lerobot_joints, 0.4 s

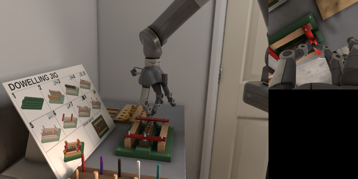R joints -33 43 -64 117 30 60 71, 499 -156 962, -3 -5 -100, -80 -59 5, 11, tips 0 -17 176, 30 106 170, 0 17 178, -30 110 169. Torso joints 798. Base. Camera 743 673 1243, -20 -95 -23, -98 20 2
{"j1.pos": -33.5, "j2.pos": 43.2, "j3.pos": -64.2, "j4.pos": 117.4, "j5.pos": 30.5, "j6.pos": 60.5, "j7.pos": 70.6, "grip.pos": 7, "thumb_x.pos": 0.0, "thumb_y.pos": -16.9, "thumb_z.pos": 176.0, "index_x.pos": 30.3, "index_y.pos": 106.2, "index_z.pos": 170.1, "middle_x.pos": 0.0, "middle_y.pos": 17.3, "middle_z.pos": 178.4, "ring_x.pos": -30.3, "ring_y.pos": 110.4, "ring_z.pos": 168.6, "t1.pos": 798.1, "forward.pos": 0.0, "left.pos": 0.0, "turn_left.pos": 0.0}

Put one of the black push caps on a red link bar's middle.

{"j1.pos": -32.4, "j2.pos": 44.6, "j3.pos": -62.5, "j4.pos": 117.8, "j5.pos": 32.9, "j6.pos": 58.7, "j7.pos": 70.1, "grip.pos": 0, "thumb_x.pos": 0.0, "thumb_y.pos": -12.0, "thumb_z.pos": 174.4, "index_x.pos": 30.3, "index_y.pos": 105.9, "index_z.pos": 170.3, "middle_x.pos": 0.0, "middle_y.pos": 9.5, "middle_z.pos": 175.3, "ring_x.pos": -30.3, "ring_y.pos": 113.8, "ring_z.pos": 166.0, "t1.pos": 798.2, "forward.pos": 0.0, "left.pos": 0.0, "turn_left.pos": 0.0}
